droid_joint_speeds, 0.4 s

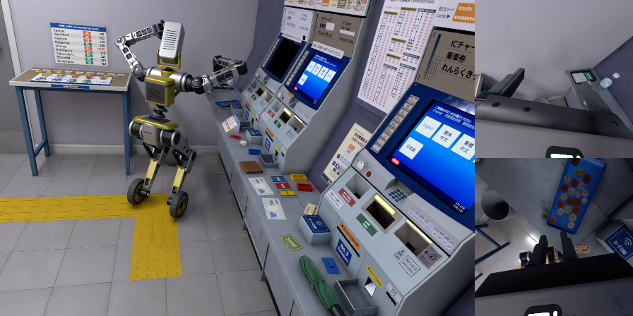R joints 134 52 -117 117 -76 81 -121, 416 -218 150, 24 -3 -97, -1 -100 3, 26. L joints 144 54 -94 111 75 -88 63, 466 253 423, 89 16 -42, 17 -98 0, 110. Torso joints 236. Base. Camera -1884 -1117 778, 86 25 -44, 33 -94 11

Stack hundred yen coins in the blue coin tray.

[-0.10, -0.10, -0.12, -0.16, -0.18, 0.01, 0.62, 0.76, 0.00, 0.00, 0.00, 0.00, 0.00, 0.00, 0.00, 0.00, 0.000, 0.000, 0.000, 0.000]
